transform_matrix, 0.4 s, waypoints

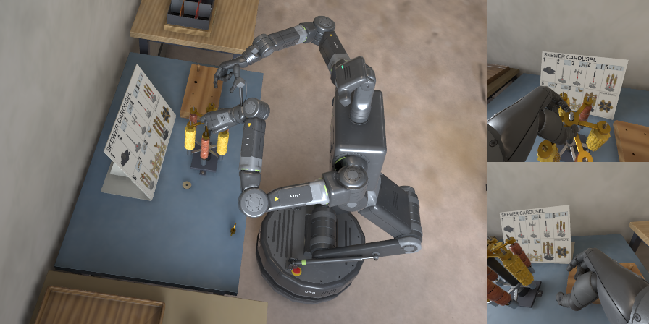R 528 -216 191, 12 68 -72, 99 -17 0, 31, tips 14 15 124, 15 78 126, 7 44 74, -10 40 66, -22 39 59. L 556 7 250, 30 -50 -81, -86 -51 -1, 16, tips 16 -25 125, 15 -67 126, 6 -45 63, -10 -43 56, -22 -42 51. Base. Camera 463 1163 1626, -3 -58 -81, -99 -11 11
right matrix: 0.123 0.985 0.120 0.528 0.709 -0.172 0.684 -0.216 0.694 0.002 -0.720 0.191; gripper: 0.031; thumb: 0.014 0.015 0.124; index: 0.015 0.078 0.126; middle: 0.007 0.044 0.074; ring: -0.010 0.040 0.066; little: -0.022 0.039 0.059
left matrix: 0.410 -0.861 0.300 0.556 -0.702 -0.508 -0.500 0.007 0.583 -0.005 -0.813 0.250; gripper: 0.016; thumb: 0.016 -0.025 0.125; index: 0.015 -0.067 0.126; middle: 0.006 -0.045 0.063; ring: -0.010 -0.043 0.056; little: -0.022 -0.042 0.051
base: 0.000 0.000 0.000

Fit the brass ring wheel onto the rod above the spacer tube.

right matrix: 0.122 0.985 0.121 0.528 0.710 -0.172 0.683 -0.216 0.694 0.002 -0.720 0.191; thumb: 0.015 0.015 0.124; ring: -0.010 0.040 0.065; little: -0.021 0.039 0.058
left matrix: 0.411 -0.861 0.298 0.556 -0.702 -0.508 -0.499 0.007 0.581 -0.004 -0.814 0.274; gripper: 0.028; thumb: 0.015 -0.017 0.125; index: 0.015 -0.077 0.126; middle: 0.006 -0.044 0.069; ring: -0.010 -0.042 0.060; little: -0.022 -0.041 0.054
